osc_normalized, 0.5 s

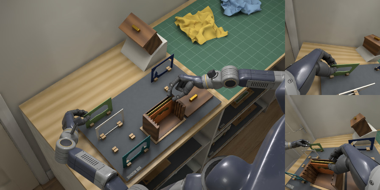R 498 -64 952, 8 81 -57, 100 -7 4, 10, tips 14 35 124, 23 60 126, 4 60 125, -10 38 59, -22 42 52. L 682 241 908, 7 -80 -60, -100 -6 -3, 1, tips 15 -39 125, 23 -56 125, 7 -55 126, -10 -40 66, -22 -39 59. Base. Camera 2 566 2047, 43 -40 -81, -68 -74 1

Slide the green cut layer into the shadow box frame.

[0.332, -0.354, 0.109, -0.021, 0.013, -0.007, 0.59, 0.000, 0.000, 0.000, 0.000, 0.000, 0.000, 0.007, 0.004, 0.003, 0.000, 0.001, 0.016, 0.002, -0.009, 0.025, 0.000, 0.000, 0.000, 0.000, 0.000, 0.000, 1.00, 0.015, -0.127, -0.057, -0.008, 0.048, -0.021, -0.005, 0.052, -0.031, 0.000, 0.000, -0.019, 0.005, 0.000, -0.015, 0.000, 0.000, 0.000]
